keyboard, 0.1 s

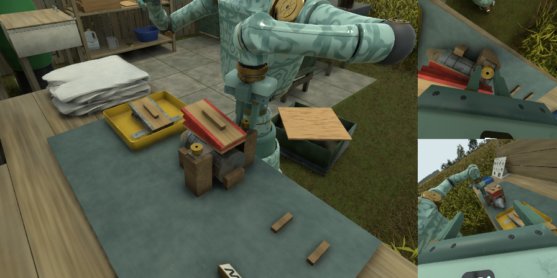R -164 161 975, 39 21 -90, -92 13 -37, 110. L 94 362 549, -1 100 0, 84 0 -55, 27. Base. Camera 1397, 0 61 79, 100 0 0

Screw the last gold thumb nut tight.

L> q6 x11
